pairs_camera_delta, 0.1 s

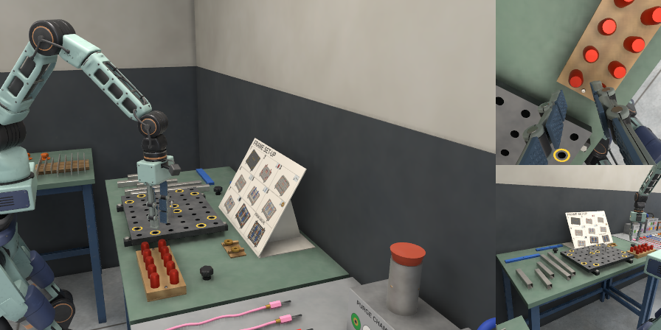R -258 157 1285, 0 96 29, -42 26 -87, 34. Base. Camera 1454, -1 -96 -29

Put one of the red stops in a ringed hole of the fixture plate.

position x=+2 y=+4 z=+2 rotation rx=+0.1 ry=+0.0 rz=-0.3
